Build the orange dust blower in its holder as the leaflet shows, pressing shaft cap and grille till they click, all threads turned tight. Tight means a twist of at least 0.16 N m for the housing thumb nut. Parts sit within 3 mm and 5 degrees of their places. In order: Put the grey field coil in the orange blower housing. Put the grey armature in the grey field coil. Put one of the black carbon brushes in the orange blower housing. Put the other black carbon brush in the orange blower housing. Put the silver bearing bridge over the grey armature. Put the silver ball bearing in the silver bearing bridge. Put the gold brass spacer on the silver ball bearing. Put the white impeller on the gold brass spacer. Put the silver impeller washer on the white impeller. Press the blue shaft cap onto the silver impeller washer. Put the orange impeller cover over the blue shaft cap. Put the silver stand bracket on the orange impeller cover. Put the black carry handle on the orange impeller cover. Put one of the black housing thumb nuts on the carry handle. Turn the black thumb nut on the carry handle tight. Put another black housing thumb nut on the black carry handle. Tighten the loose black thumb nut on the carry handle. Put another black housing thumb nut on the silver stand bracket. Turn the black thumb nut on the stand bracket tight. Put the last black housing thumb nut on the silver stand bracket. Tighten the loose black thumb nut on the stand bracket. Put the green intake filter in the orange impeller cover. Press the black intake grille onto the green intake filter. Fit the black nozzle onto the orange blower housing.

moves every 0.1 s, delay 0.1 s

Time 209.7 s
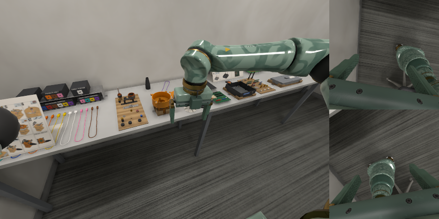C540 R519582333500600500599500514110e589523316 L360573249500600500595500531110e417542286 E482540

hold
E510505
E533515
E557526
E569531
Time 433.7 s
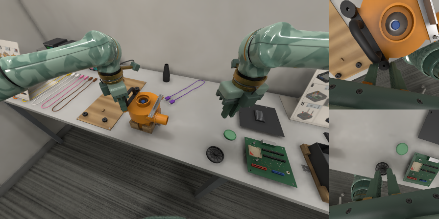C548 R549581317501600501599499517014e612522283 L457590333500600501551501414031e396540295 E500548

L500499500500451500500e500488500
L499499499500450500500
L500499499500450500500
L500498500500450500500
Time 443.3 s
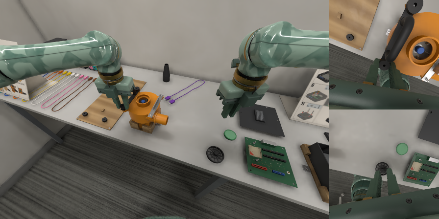C548 R549581317501600501599499517014e612522283 L457590333499600500594501466022e396535295 E500548

L501500499500550500500
L501500499500547499500
L501500499500530499500
L501500498500509500510
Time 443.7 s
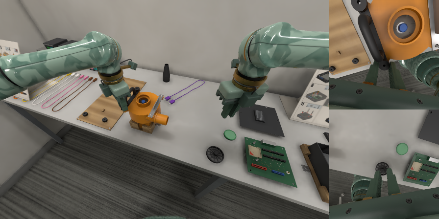C548 R549581317501600501599499517014e612522283 L457590333500600501550501414022e396541295 E500548

L501500498500482500507
L501500499500460500500
L500500500500451500500
L500499500500450500500
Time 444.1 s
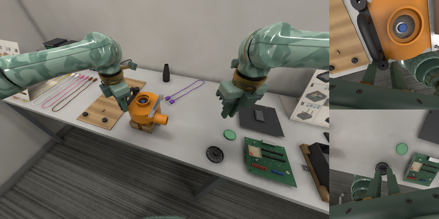C548 R549581317501600501599499517014e612522283 L457590333499600500576501435029e396537295 E500548

L500499500500450500500
L500499500500449500500
L500499500500449500500
L500499500500454500500e500490499
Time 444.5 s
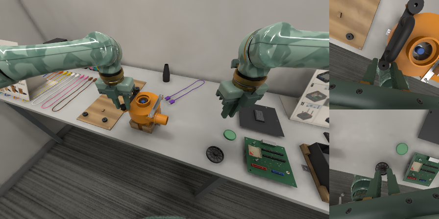C548 R549581317501600501599499517014e612522283 L457590333499600500600501505029e396530295 E500548

L500499499500470500500
L500499499500491500484
L500498499500518499500
L500499499500540499500
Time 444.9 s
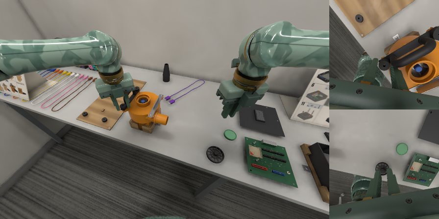C548 R549581317501600501599499517014e612522282 L457590333499600499593501536023e396530295 E500548

L500500499500549500500
L500500499500550500500
L500500499500550499500
L500500499500550499500
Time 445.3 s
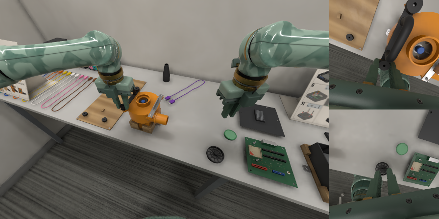C548 R549581317501600501599499517014e612522283 L457590333499600500594501465023e396535295 E500548

L501500499500549499500
L501500499500547499500
L501500499500530499500e500513500
L501500498500508499510
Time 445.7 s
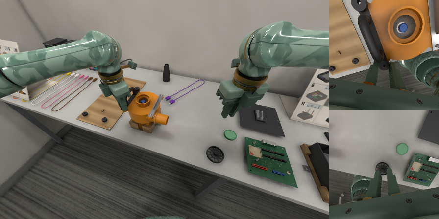C548 R549581317501600501599499517014e612522282 L457590333499600501550501414023e396541295 E500548

L501500499500482500506
L501500499500461500500
L500499500500452500500
L499499499500450500500
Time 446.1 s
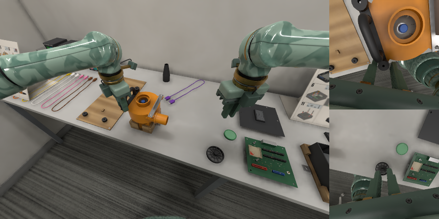C548 R549581317501600501599499517014e612522283 L457590333499600500576501435029e396537295 E500548

L500499499500450500500
L500499500500449500500
L500499500500450500500
L500499500500453500500
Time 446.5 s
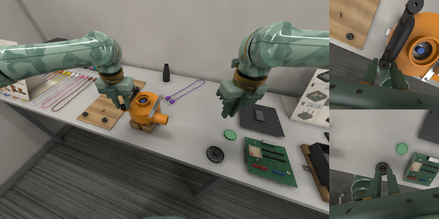C548 R549581317501600501599499517014e612522283 L457590333499600500600501505029e396530295 E500548

L500499499500470500500
L500499499500491500485
L500500499500518500500
L500500500500539499500e497515500
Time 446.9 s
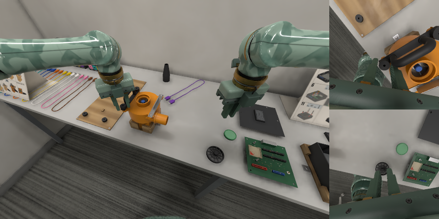C548 R549581317501600501599499517014e612522283 L457590333499600499593501536023e396529295 E500548

L500500500500549499500
L500500499500551500500
L501500499500551500500
L501500499500550499500
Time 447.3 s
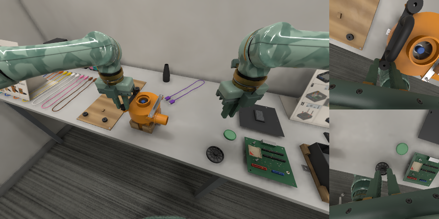C548 R549581317501600501599499517014e612522283 L457590333499600500594501466023e396536295 E500548

L501500499500550499500
L501500499500547499500
L501500499500530499500
L501500499500511499500
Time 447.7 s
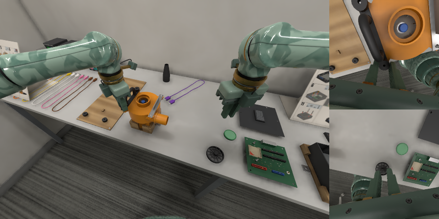C548 R549581317501600501599499517014e612522283 L457590333499600500551501414023e396540295 E500548

hold
hold
L501500499500479499510e500499500
L501500499500459500506
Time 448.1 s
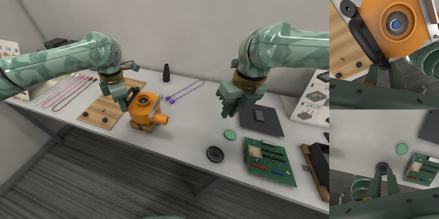C548 R549581317501600501599499517014e612522283 L457590333499600501550501413023e396540295 E500548

L501500499500450500500
L500499500500450500500
L500499500500450499500
L500499500500451499500
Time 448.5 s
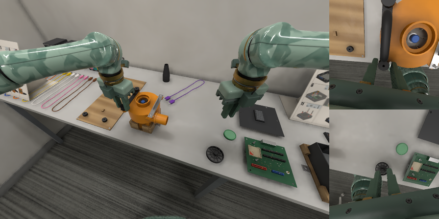C548 R549581317501600501599499517014e612522283 L457590333499600500595501468029e396534295 E500548

L500499500500450500500
L500499499500453500500
L500499499500469500500
L500499499500492500485
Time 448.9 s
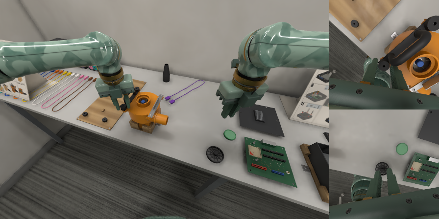C548 R549581317501600501599499517014e612522283 L457590333499600499593501537029e396529295 E500548

L500499500500519500500
L500500499500540500500
L500500499500549500500
L500500499500550500500e498518501
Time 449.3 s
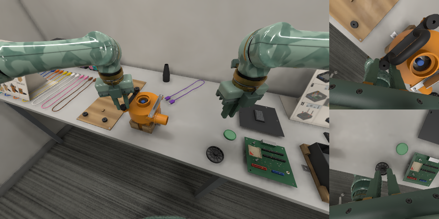C548 R549581317501600501599499517014e612522283 L457590333499600500600501503023e396532295 E500548

L500500499500550500500
L500500499500549499500
L501501499500550499500
L501501499500548500500
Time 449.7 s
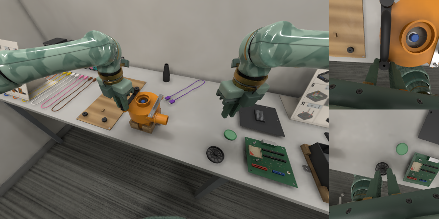C548 R549581317501600501599499517014e612522282 L457590333499600500575501434023e395539295 E500548

L501501499500531500500
L501501499500509500510
L501501499500482500507
L501500499500461500500
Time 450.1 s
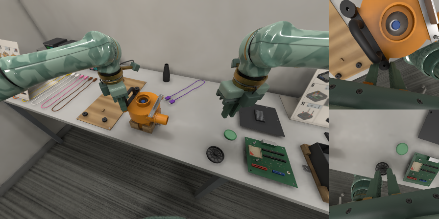C548 R549581317501600501599499517014e612522283 L457590333499600500550501414033e396540295 E500548

L500499500500451500500
L500499499500450500500
L500499499500449500500e500489499
L500499500500449500500
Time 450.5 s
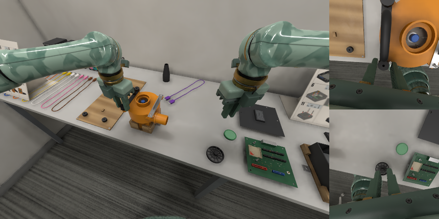C548 R549581317501600501599499517014e612522283 L457590333499600500595501468030e396534295 E500548

L500499500500450500500
L500499500500454500500
L500499500500470500500
L500499499500491500484
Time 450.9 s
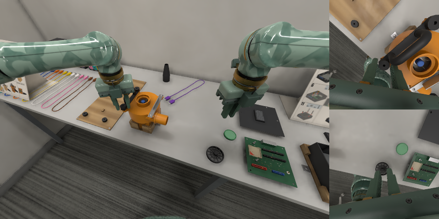C548 R549581317501600501599499517014e612522283 L457590333499600499593501536030e396529295 E500548

L500499499500518500500
L500500499500540500500
L500500499500549500500
L500500499500550499500
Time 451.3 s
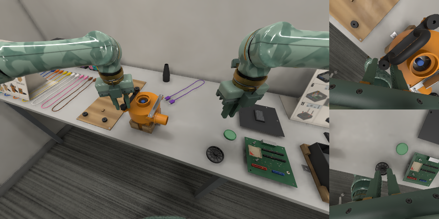C548 R549581317501600501599499517014e612522283 L457590333499600499600501503030e396533295 E500548

L500500500500550499500
L500500499500550500500
L501500499500551499500
L501500499500548499500e500518500
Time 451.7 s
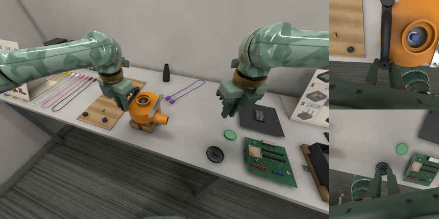C548 R549581317501600501599499517014e612522283 L457590333499600500575501434023e395538295 E500548

L501500499500530500500
L501500499500508500510
L501500499500482500506
L501500499500461500500
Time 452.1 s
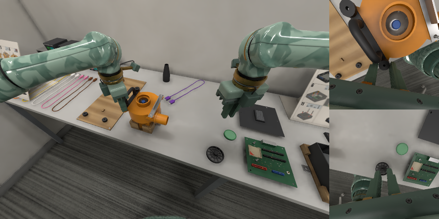C548 R549581317501600501599499517014e612522283 L457590333499600500550501414031e396541295 E500548

L500500499500451500500
L499499500500450500500
L500498500500449500500
L500499500500449500500
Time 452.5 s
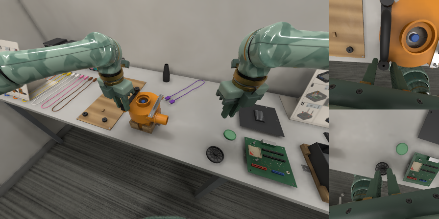C548 R549581317501600501599499517014e612522283 L457590333499600500595501468029e396534295 E500548

L500499500500451500500
L500499500500453500500
L500499499500469500500
L500499499500491500485
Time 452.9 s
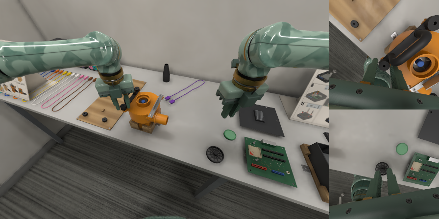C548 R549581317501600501599499517014e612522283 L457590333499600499593501536029e396529295 E500548

L500500499500519500500
L500500499500540500500
L500500499500549500500e498518501
L500500499500550500500
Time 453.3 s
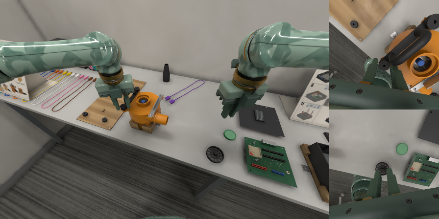C548 R549581317501600501599499517014e612522283 L457590333499600499600501502029e396533295 E500548

L500500500500550500500
L501500499500550499500
L501500499500550499500
L501500499500547499500
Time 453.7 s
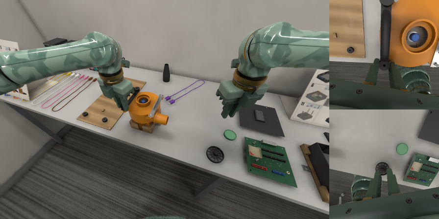C548 R549581317501600501599499517014e612522283 L457590333499600500575501434023e396539295 E500548

L501500499500530500500
L501500499500509500510
L501500499500482500507
L501500499500461500500
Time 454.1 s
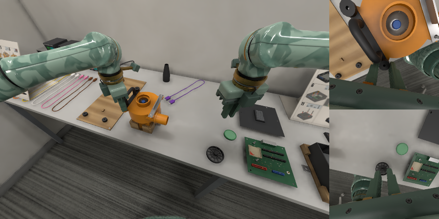C548 R549581317501600501599499517014e612522283 L457590333499600500550501414032e396540295 E500548

L500499499500451500500
L500499499500449500500
L500498500500450500500e501489500
L500499500500450500500
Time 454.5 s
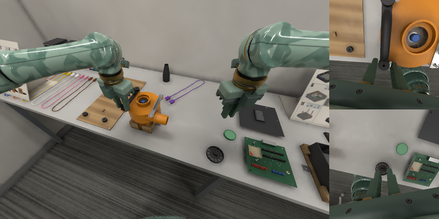C548 R549581317501600501599499517014e612522283 L457590333499600500595501468029e396534295 E500548

L500499500500450500500
L500499500501454500500
L500499499501470500500
L500499499500491500484
